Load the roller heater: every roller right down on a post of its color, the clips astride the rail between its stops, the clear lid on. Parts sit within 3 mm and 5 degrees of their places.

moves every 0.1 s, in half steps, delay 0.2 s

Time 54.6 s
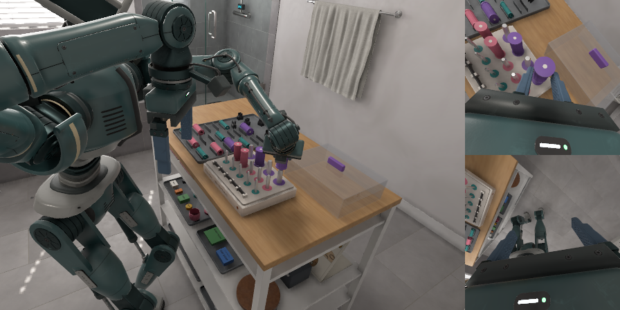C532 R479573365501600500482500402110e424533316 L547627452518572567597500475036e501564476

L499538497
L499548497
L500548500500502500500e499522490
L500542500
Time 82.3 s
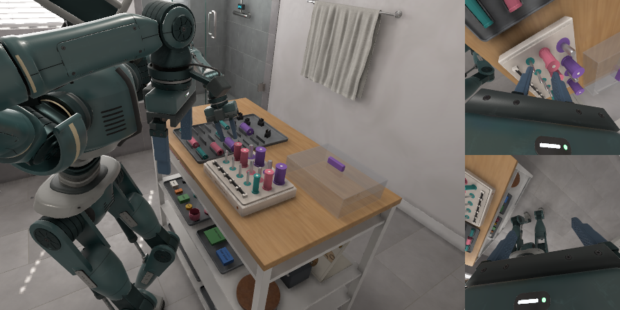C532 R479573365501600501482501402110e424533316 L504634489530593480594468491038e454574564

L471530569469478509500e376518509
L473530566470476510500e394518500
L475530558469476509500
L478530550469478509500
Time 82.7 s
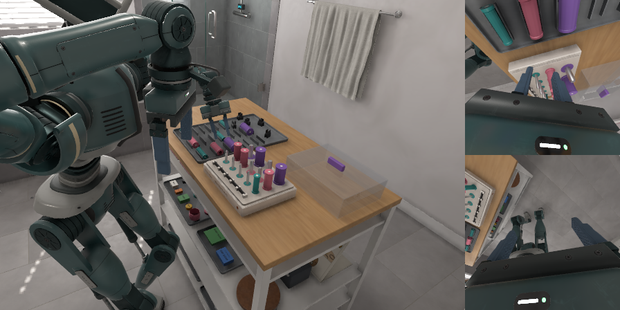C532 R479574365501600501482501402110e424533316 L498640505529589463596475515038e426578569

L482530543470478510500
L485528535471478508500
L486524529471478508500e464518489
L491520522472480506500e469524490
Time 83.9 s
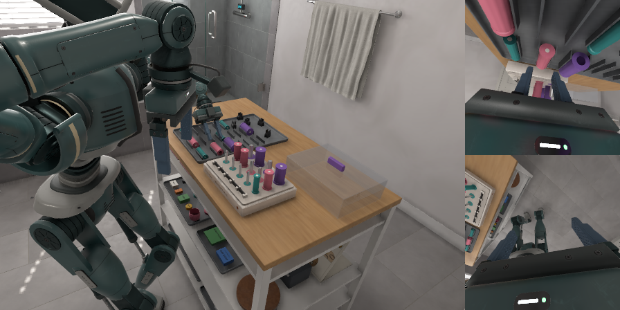C532 R479573365501600500482501402110e424533316 L492651520535571439586500550038e403585565

hold
L498516499
L497530501500502500495
L499532502
L499528502
L500522500
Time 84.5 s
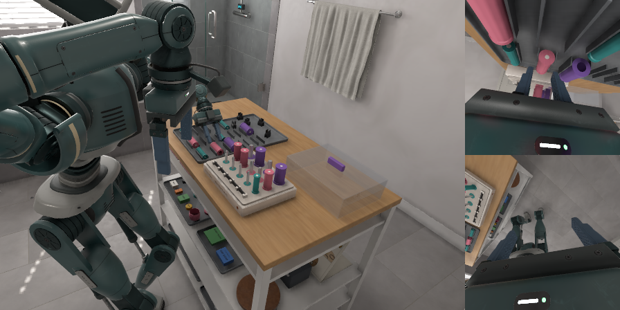C532 R479573365501600500482501402110e424533316 L491655520535571439587500549033e404585566

L500516500
hold
hold
hold
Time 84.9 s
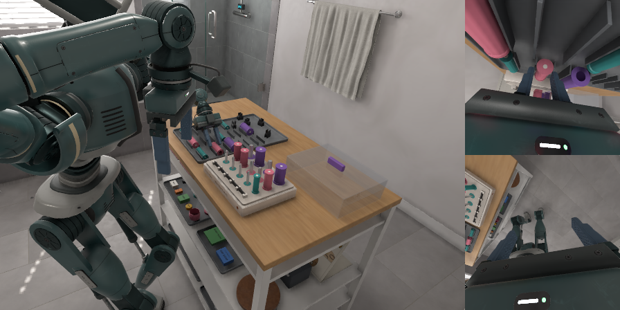C532 R479573365501600500482501402110e424533316 L491659520535571438587500549033e406586566

L500504500502500501467
hold
hold
hold
hold
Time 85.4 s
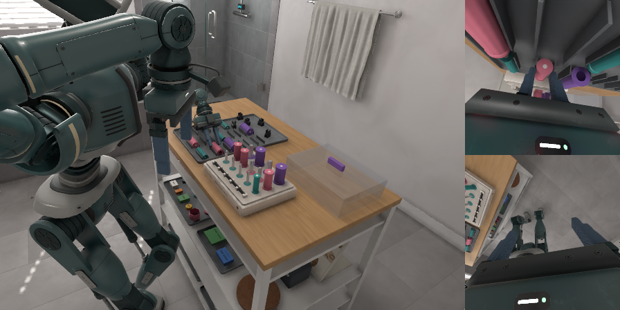C532 R479574365501600500482501402110e424533316 L491659520535571439587500549028e406586566

hold
L500492500
L500480500
L503462499
L506448499503502499500e488494497
L517444496511508497500
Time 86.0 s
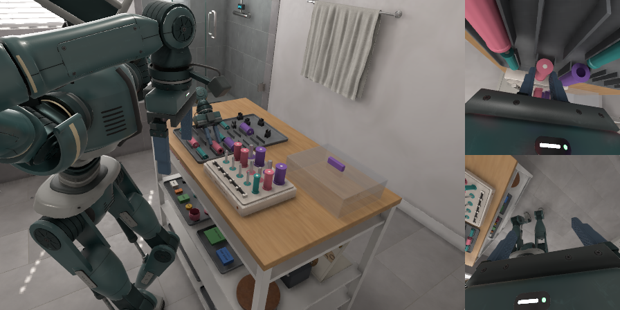C532 R479574365501600500482501402110e424533316 L491656520535571439587500549028e405585566

L530446493519512496500
L545448488528516496500
L557448481531518496500
L567450476534520495500
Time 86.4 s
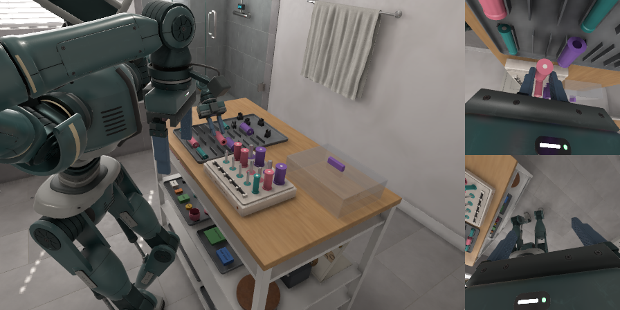C532 R479573365501600500482501402110e424533316 L496644519532577445590493543028e407582567

L573452470534520495500
L576454462534520495500
L575456455534520495500
L568460448534520495500
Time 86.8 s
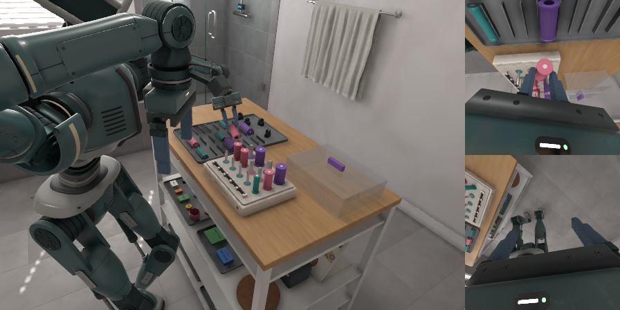C532 R479573365501600500482500402110e424533317 L510633513527588461595482526028e426578569

L559462440534520495500
L548466435532520494500e609470458
L534472434532520494500e599466451
L521478433535520494500e590464448
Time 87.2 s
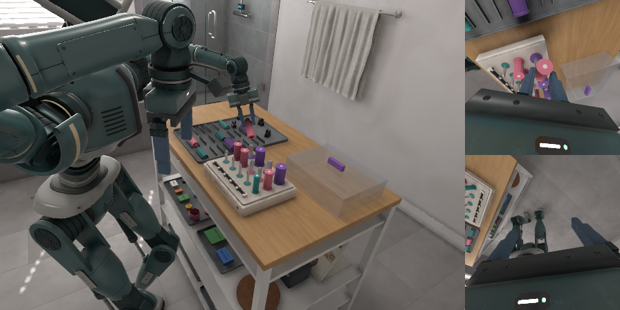C532 R479573365501600500482500402110e424533317 L524625501526595480597475506028e452574565

L508484434534520495500e582470441
L500488432534522495500
L494494435534522495500
L487496438534520495500
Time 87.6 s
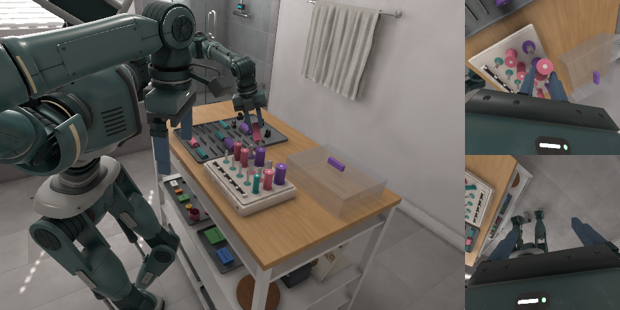C532 R479574365501600500482501402110e424533317 L528621486528596500595473484028e472567553

L483498440533520497500
L480502445533520497500
L480506449534520495500
L480508457534520495500
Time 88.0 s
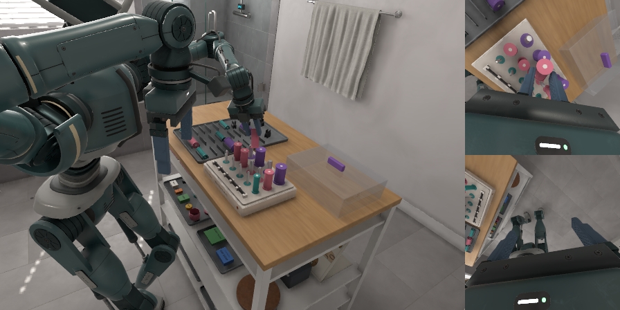C532 R479573365501600500482500402110e424533317 L525620473532593520590477463028e487561537

L482506465533520497500
L485506472533520497500
L488508478531522496500e519486432
L490508482531520496500e513476430
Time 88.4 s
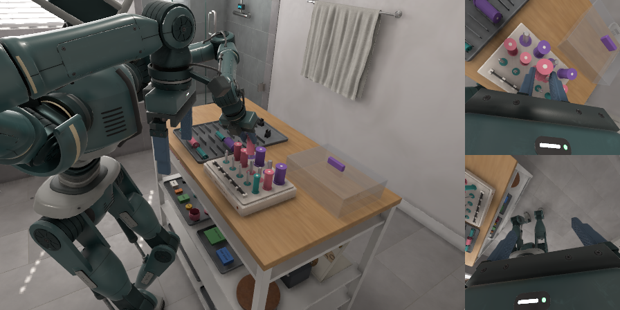C532 R479573365501600500482500402110e424533317 L520622464540583539581487443028e497558516

L491506487531518496500e508470432
L495506492523514498500e503482450
L498504496513510499500
L498504499507504500500
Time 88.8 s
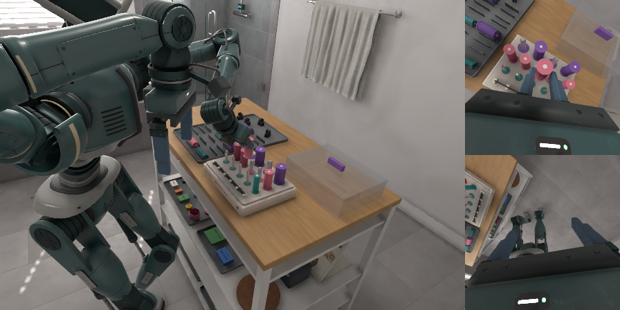C532 R479574365501600500482500402110e424533316 L519623461548573549573498432028e499554504

hold
hold
hold
hold
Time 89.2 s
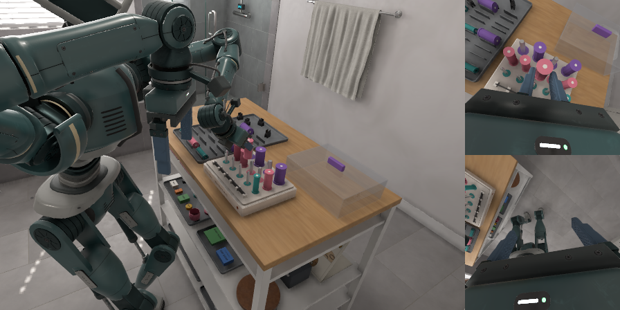C532 R479574365501600500482501402110e424533317 L518624461550571551571501430028e500554500

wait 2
L517508515498500499500
L529516530497500501500
L525522528
L513524513
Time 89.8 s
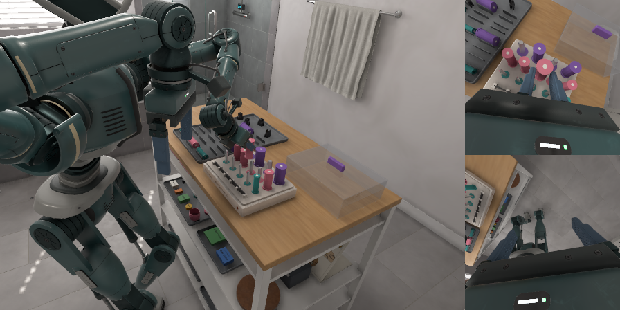C532 R479574365501600500482501402110e424533316 L521625463550571550571500430028e499554502

L503524502
L500526500
L500538500
L500548500e507524488
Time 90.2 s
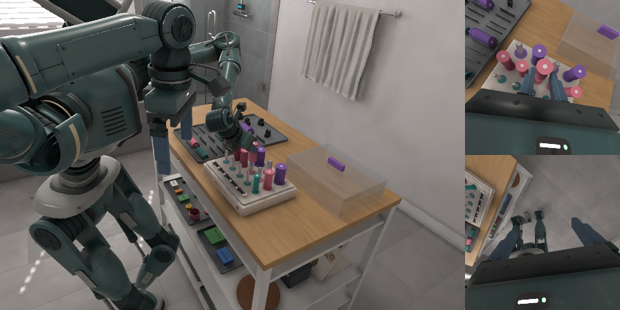C532 R479574365501600500482501402110e424533316 L523630465549571550571500430028e500557505

L500548500e507522485
L500540500
L498528499
L500516500
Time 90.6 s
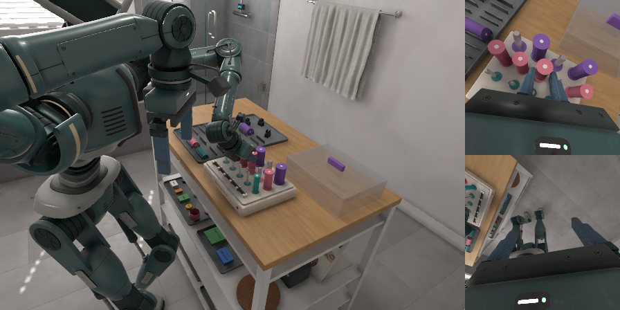C532 R479573365501600500482501402110e424533316 L523640465549571550571500430028e501562503

L500508500
hold
hold
L500502500497500501510
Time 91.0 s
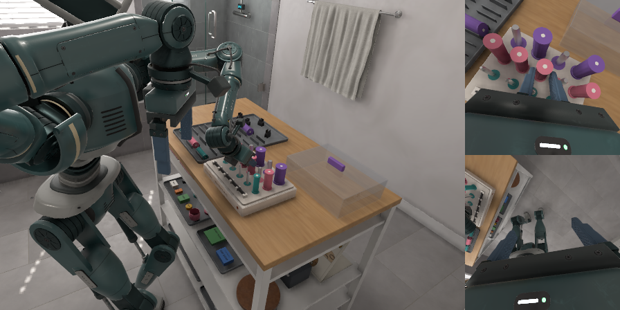C532 R479573365501600500482501402110e424533316 L523643465549571550571500430028e502565502

L500502500497500501509
L500500500500500500500
hold
hold
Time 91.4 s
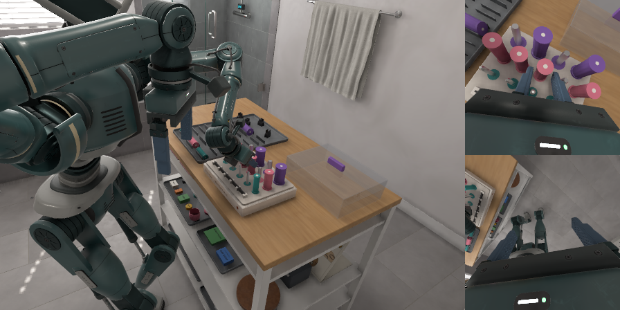C532 R479574365501600500482501402110e424533316 L523643465549572549571499430037e502565502

hold
L500482500
L500466500
L500458500
L500462500
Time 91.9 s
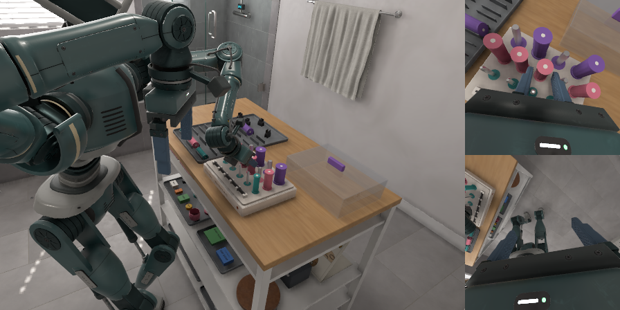C532 R479574365501600500482501402110e424533316 L523640465549571550571500430037e501563503

L500476500
hold
hold
hold
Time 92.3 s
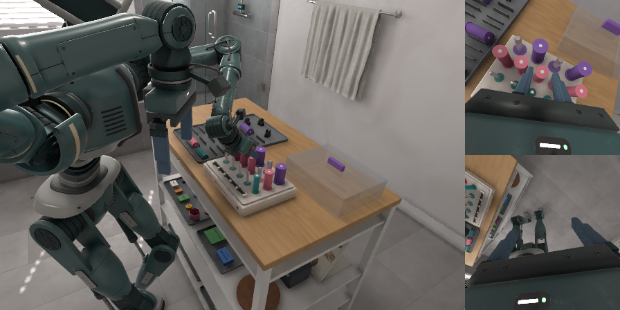C532 R479573365501600500482501402110e424533316 L523634465549571550571500430037e501560504

L500500500
Le503524511
Le503542521
Le502546523
hold
